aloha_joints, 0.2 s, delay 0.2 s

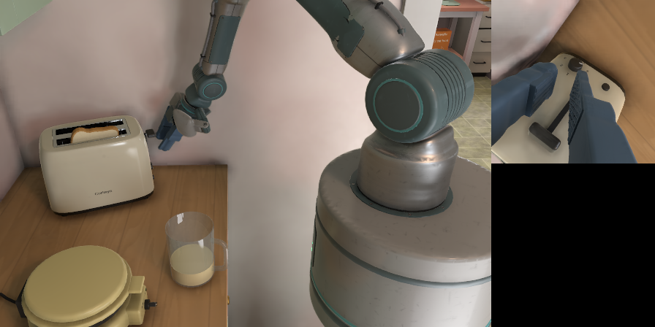R joints 25 55 102 -67 -19 -7, 671 -229 112, 56 6 -83, -66 63 -40, 18. Torso joints 423. Camera 37 704 740, 33 -78 -53, -92 -39 0
[0.443, 0.958, 1.773, -1.169, -0.324, -0.115, 0.20, 0.423]

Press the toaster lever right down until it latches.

[0.424, 0.814, 1.827, -1.361, -0.283, 0.130, 0.09, 0.423]
